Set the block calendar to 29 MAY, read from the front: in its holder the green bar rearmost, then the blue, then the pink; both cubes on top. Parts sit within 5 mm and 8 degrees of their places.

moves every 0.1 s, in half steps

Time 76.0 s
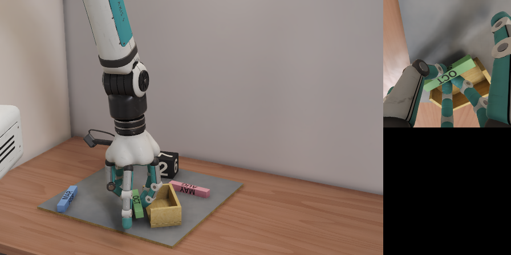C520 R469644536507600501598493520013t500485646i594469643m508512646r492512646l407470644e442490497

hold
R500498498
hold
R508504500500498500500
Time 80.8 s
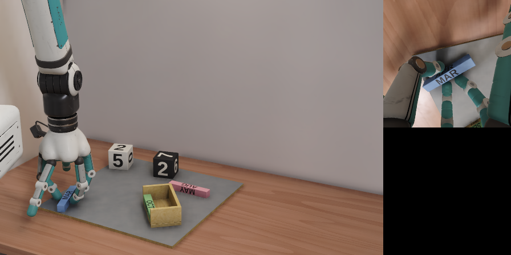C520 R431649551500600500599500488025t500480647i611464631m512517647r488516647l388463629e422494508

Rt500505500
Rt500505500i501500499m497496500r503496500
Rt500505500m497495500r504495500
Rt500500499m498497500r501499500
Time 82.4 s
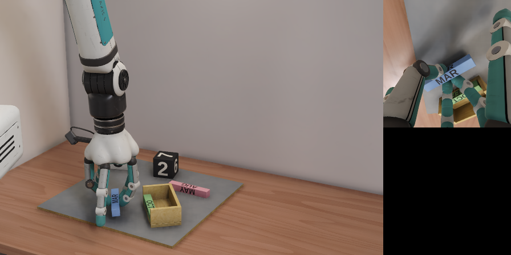C520 R460645538505600501599495515013t500485646i597468642m508512646r492512646l406469642e438489499

R542498479501488496500r503491495l505502503
R519498488
R505498497
hold
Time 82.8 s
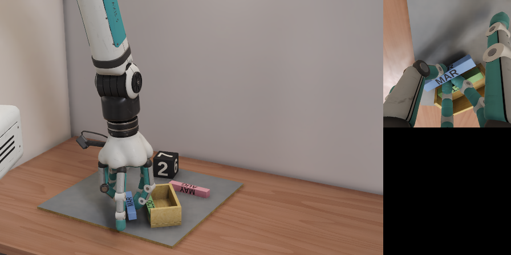C520 R465645535506600502598494520013t500485646i595469643m508512646r492512646l410471645e441489497

Rm497492495
R502500498
R512506501500498500500
R522512503498496500500
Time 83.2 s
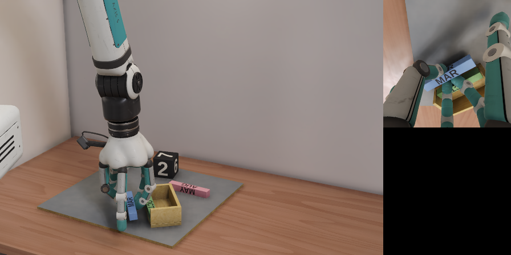C520 R466645536506600501598493521013t500485646i595469643m508512646r492512646l411471645e442490497

R530508505
R532502505m498491496
R532500505
R526500504
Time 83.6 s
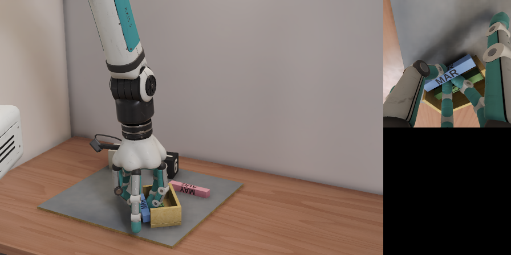C520 R473647537506600500597494522013t500485647i595469643m509512646r492512646l411471645e445493498

R518500504
R508500500
hold
R502498498
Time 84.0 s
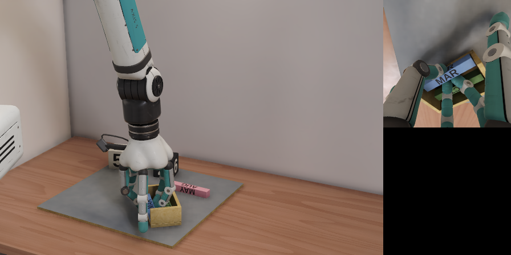C520 R475647538506600501597494522013t500485646i595469643m509512646r492512646l411471645e446494498

Rr502491495
hold
hold
R498500500t500509496i504499498m498494497r501493497
Rt500503499i501499499m499498499r501497499
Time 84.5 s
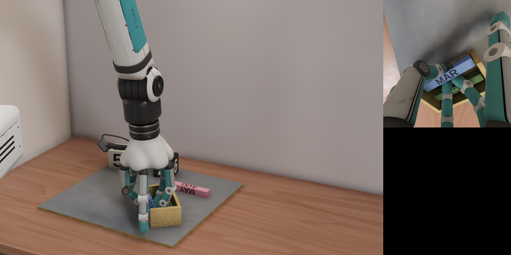C520 R476647538507600501597493522013t500485647i595469643m509512646r492512646l411471645e446494498

Rt500499500i499500500m501500500r500501500
Ri499500501m501500500
Rt500499500m501501500r499500500
Rr499500500
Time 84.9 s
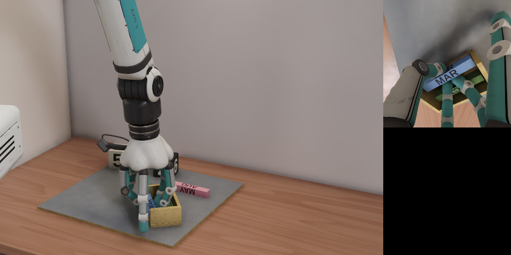C520 R476647538507600501597493522017t500483647i596469643m509513646r491513647l411471645e446494498

Rt500497500i502500499m503503500r497503500l496499498
R498498498t500495500i503499498m504504500r496504500
R498490498
R502478500500498500500t500498500m501502500r499502500l498499499
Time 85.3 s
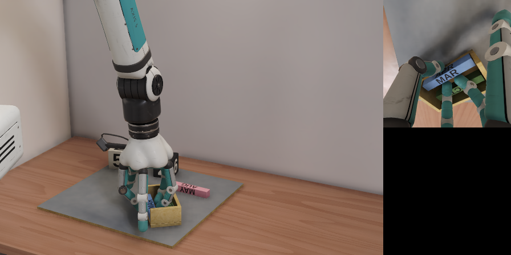C520 R475646538507600500597494522026t500479647i597469642m512517646r488517647l407470644e446493497

R508462508502490500500i507498495l491497495
R518452520502478502500i512496491l487496492
R529454535499460504500i510497493l488496491
R540464550497446503500l491497493
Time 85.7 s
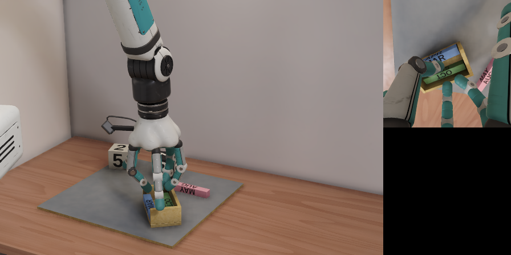C520 R480637544504600502590495543026t500479647i606466636m512517646r488517646l396466636e446490495

R545480557497440503500i505498496l492497493
R544496559497440503500i506498495r499500500l493498494
R545514557497440503500i505498495
R542526552497444503500
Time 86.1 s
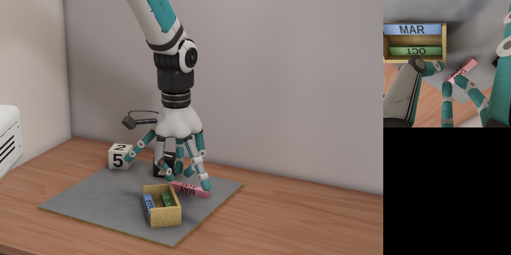C520 R490638557501600500563499578026t500479647i611464631m512517646r487517646l388464630e450498498

R531526538500458502500i502499498l499499499
R519518525500472502500
R508506510500486500500
R502500502
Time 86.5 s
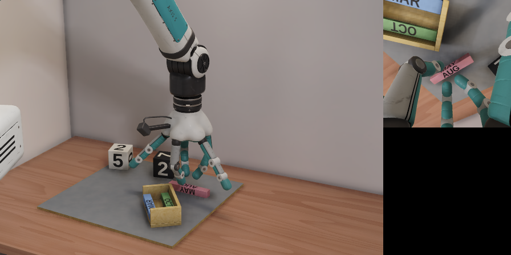C520 R494641561500600499548501588026t500479647i613463629m512517646r487517647l387463629e453507502

hold
hold
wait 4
R498504498
R498510498
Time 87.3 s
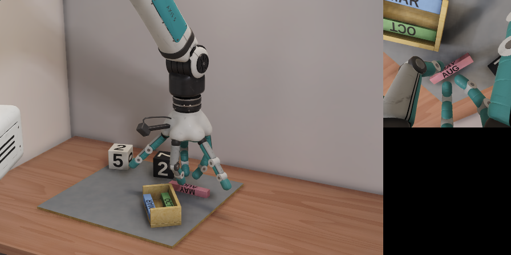C520 R494642561500600500548500588026t500479647i613463629m512517646r487517647l387463629e452507502

R498512500
R498512500
R498510498
R498506498
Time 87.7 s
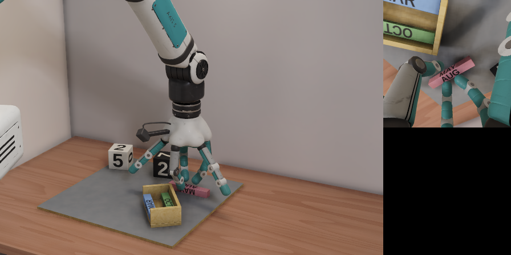C520 R493645561500600500548500588026t500479647i613463629m512517646r487517647l387463629e453509502

R500506498
R500508500
R503506505
R504504509m500500501r500501501
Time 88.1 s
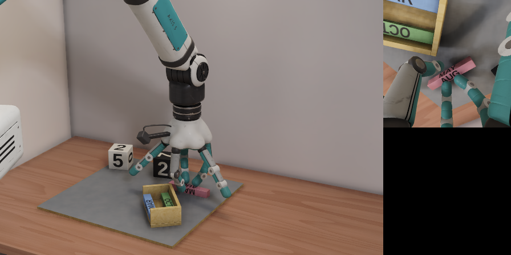C520 R494646562500600500548500588025t500479647i613463629m512516646r487516646l387463629e453510503

R506506512
R506508512m501503502r500503502
R506512510r500504502
R505514507
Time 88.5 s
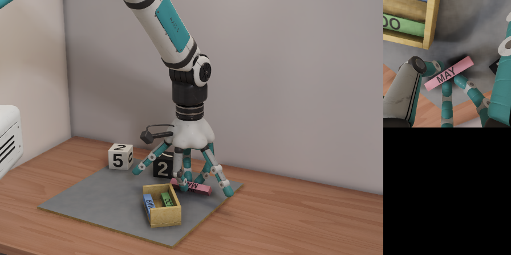C520 R495647565500600500548500588026t500479647i613463629m512517647r488517647l387463629e454514504

R505502507m501500500r500501500
Rr500499500
hold
hold
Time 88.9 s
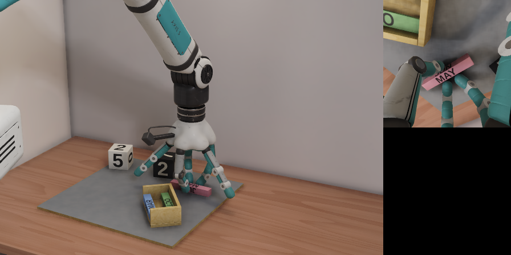C520 R496648566500600500548500588026t500479647i613463629m513517647r488517647l387463629e454515504

R500490498
R498484498
R495482493
R492488488
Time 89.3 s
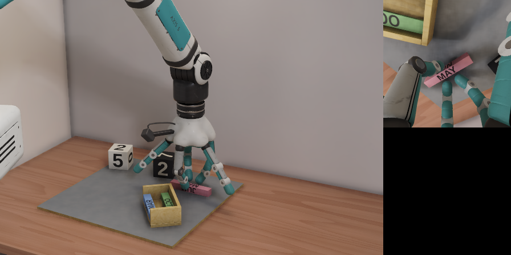C520 R495645565500600500548500588026t500479647i613463629m513517647r488517647l387463629e454513504

R493492486
R493496486
R496502491
R498506498
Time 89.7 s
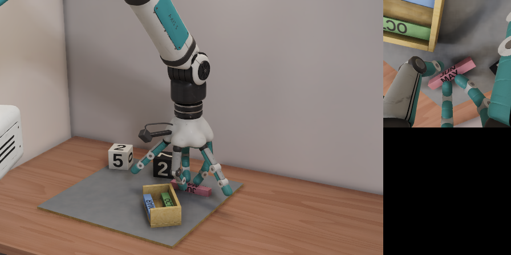C520 R494645563500600500548500588026t500479647i613463629m513517647r488517647l387463629e453511503

R503506505
R504506509r499501500
R506508512m499501500
R506510512m499503501r499504501
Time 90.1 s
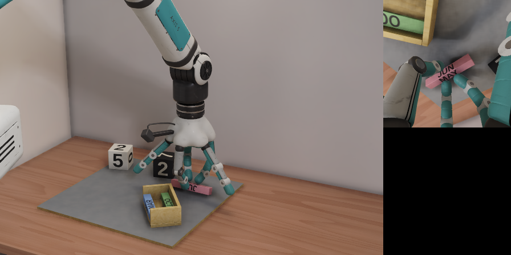C520 R496646566500600500548500588024t500479647i613463629m512515646r488515645l387463629e454513504

R506512510
R505512507m500502501r499503501
Rm501500500r500500501
R502498502r500499500
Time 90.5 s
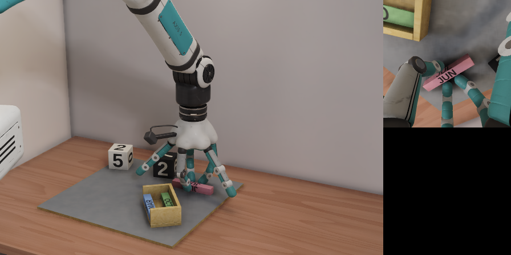C520 R497648567500600500548500588027t500479647i613463629m512518647r487518647l387463629e454516505

hold
hold
Rt500503500m499499500r501498500
Rt500506499m497496500r503496500
Rm495493500
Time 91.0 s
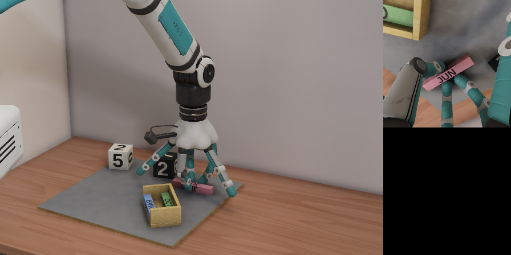C520 R497648567500600500548500588023t500481647i613463629m512516647r488516647l387463629e454517505

Rt500506500m497496500r503496500
Rm497496500r503495500
Rt500501499m499499499r501499499
R498498498t500504497m497495497r503496497l501501501
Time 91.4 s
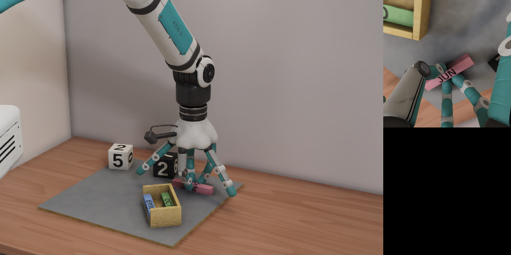C520 R497648567500600500548500588016t500484648i613463629m509513648r490513648l387463629e454517505

Rt500509494i496501503m495492495r505494495l505502505
R498494498500502500500t500512493i494502505m494491494r506492494l506502505
R495478495500512500500t500511494i494502505m495492495r505493495l506502505
R492458492498528502500i494502505r504493496l506502505
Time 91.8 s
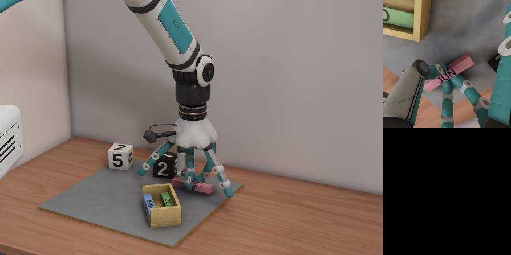C520 R497647567500600500550500587013t500485646i608464633m508512646r492512646l392465634e454515504

R487440487495548505500i494502505l506502505
R482436480492566506500i494502505m496492495r503493496l506502505
R481454477494576507500i494502504l506502504
R481478477494578509500i494502504l503501502
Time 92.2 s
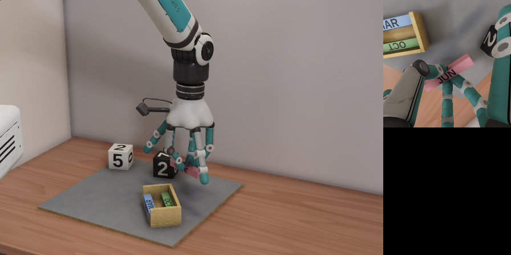C520 R493635564495600497583506555013t500485646i601467639m508512646r492512646l399467639e452506501

R481494477495578511500
R480498479498578510500i495502503l503501502
R479498475500578510500
R479498475500578510500
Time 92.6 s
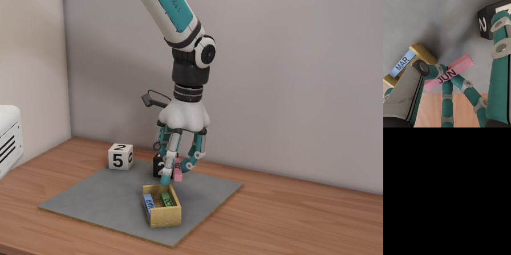C520 R489635560487599499599513507013t500485646i596469642m508512646r492512646l402468641e453502499

R479498475502578511500i497501501m497491496r502493497
R477500474504576511500
R479498475504576509500i497501501
R479498475506578510500i497501501r502492496
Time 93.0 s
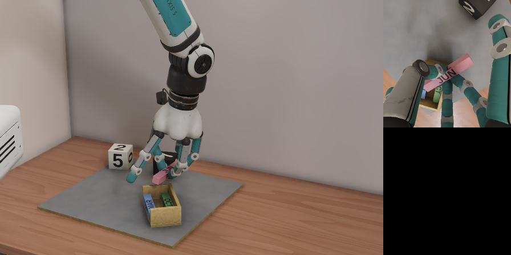C520 R484635555482598510585521452013t500485646i592470644m508512646r492512646l404469642e454496494

R477498476508578508500
R477498474507576506500
R477498474507576504500
R477498476505578503500
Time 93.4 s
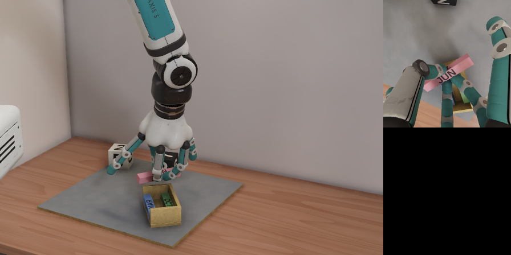C520 R479635550489596526537529412013t500485646i589471645m508512646r491512646l404469642e451489490

R477498476504578501500
R476498478500574500500
R482498482498558498500
R487498487501542496500
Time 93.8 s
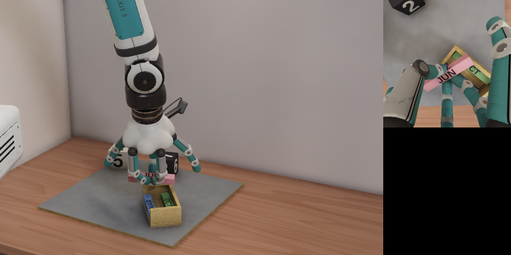C520 R475635546504596529487529405013t500485646i589471645m508512646r491512646l404469642e446484489

R490498490501534496500
R490500490499532496500
R488500489501532494500
R488498489503534495500t500511494m498490495r501493497
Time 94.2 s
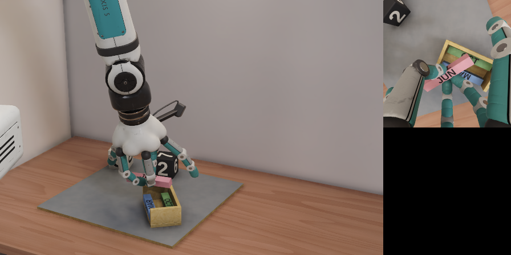C520 R474634544515595528465531412013t500485646i589471645m508512646r491512646l404469642e442482490

R486498489508536494500
R489500487510538494500
R487500487512540494500
R483500484514554493500
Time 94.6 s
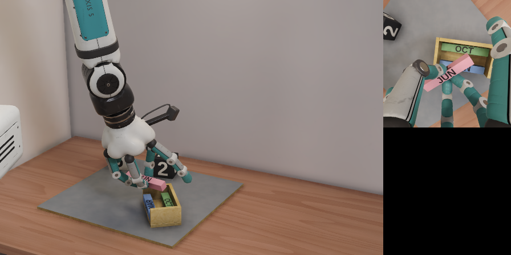C520 R472634542525593527446537424013t500485646i589471645m508511646r491512646l404469642e437481492

R478504479516566491500
R476520478514572491500
R478536481510570490500
R483546484506556493500
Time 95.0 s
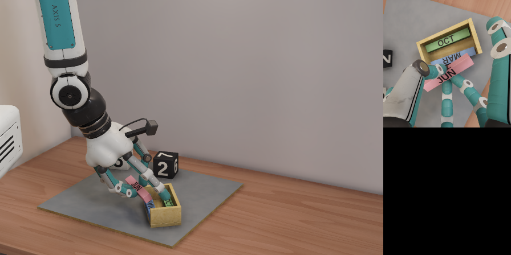C520 R468637538543588520420547462013t500485646i589471645m508511646r491512646l404469642e430486499

R490542490501538496500
R495524493498520498500
R499508496
hold
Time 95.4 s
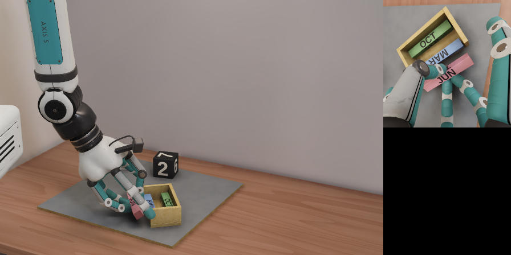C520 R466644536549586510415550483013t500485646i589471645m508511646r491512646l404469642e428492505

hold
hold
hold
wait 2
R512504501500504500500
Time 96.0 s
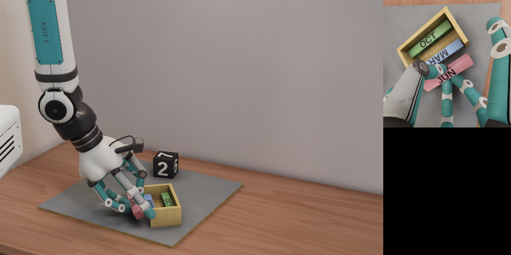C520 R466644536549587510415550482013t500485646i589471645m508511646r491512646l404469642e428492505

R522508501500506500500
R528506502
R526502502
R520498502m498490495r500493497
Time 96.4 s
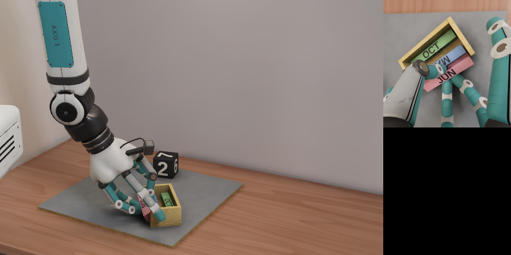C520 R471646537549587508415550485013t500485646i589471645m508511646r491512646l404469642e431494505

R516498502
R510498500
R506498499
hold
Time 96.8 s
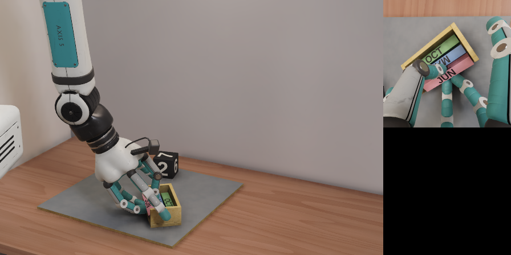C520 R474646537549587508415550485013t500485646i589471645m508511646r491512646l404469642e432494504

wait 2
R500500498t500506497m499495498r500496499
Rt500501500m500499500r500499500
R500500498t500499500m500501500r500501500
Rm501501500r499501500
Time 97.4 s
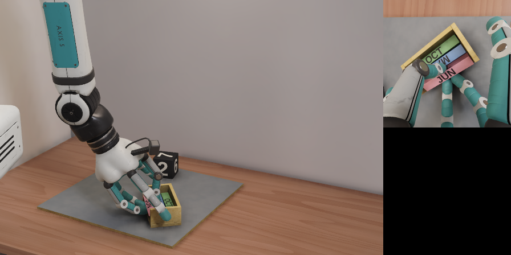C520 R474646537549587508415550485015t500483647i589471645m509512647r491513647l404469642e433494504

Rt500499499
Ri502500499m502501499r498501499l499500499
Rt500497499m503502499r498502499
R498498498t500498500m502502500r498502500
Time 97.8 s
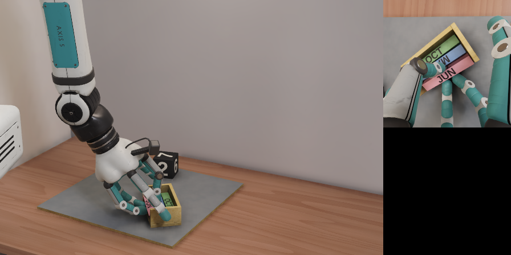C520 R474646537549587508415550485020t500481646i591471644m511514646r489514645l403469642e433494505

R497496497i502499499l498499499
R497492497500498500500i511496494m501502501l491497494
R502494498500496500500i515495491l489496492
R508496500502496500500
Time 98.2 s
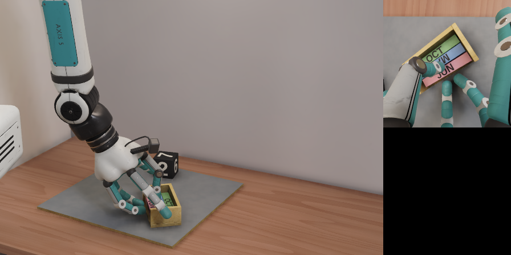C520 R473645537549587509415550483023t500480646i599468639m512516647r489515646l396466637e432493504

R514498501i511496492l493498494
R514498501i508497493l494498495
Ri506498495r500501501
R504498501l497499497
